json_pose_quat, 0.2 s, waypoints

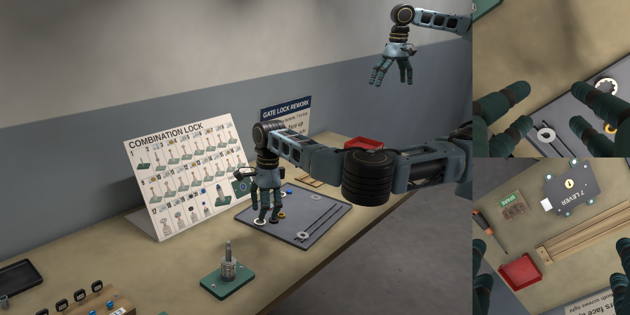R 471 -198 379, 0 0 -100, 44 90 0, 112, tips 19 -66 131, 19 66 131, -19 66 131, -19 -66 131. L 470 443 109, 0 1 -100, 88 -47 -1, 35, tips 18 25 131, 19 -26 131, -19 -26 131, -19 26 131. Base. Camera -143 1153 660, 66 -64 -39, -69 -72 2
{"right": {"position": [0.471, -0.198, 0.379], "rotation": [0.001, -0.229, -0.974, 0.002], "gripper": 0.112, "thumb": [0.019, -0.066, 0.131], "index": [0.019, 0.066, 0.131], "middle": [-0.019, 0.066, 0.131], "ring": [-0.019, -0.066, 0.131]}, "left": {"position": [0.470, 0.443, 0.109], "rotation": [0.005, -0.858, -0.514, 0.000], "gripper": 0.035, "thumb": [0.018, 0.025, 0.131], "index": [0.019, -0.026, 0.131], "middle": [-0.019, -0.026, 0.131], "ring": [-0.019, 0.026, 0.131]}, "base": [0.000, 0.000, 0.000]}

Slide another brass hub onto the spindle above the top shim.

{"right": {"rotation": [0.001, -0.229, -0.974, 0.001]}, "left": {"position": [0.487, 0.376, 0.083], "rotation": [0.001, -0.884, -0.468, 0.000], "gripper": 0.036, "thumb": [0.018, 0.026, 0.131]}}
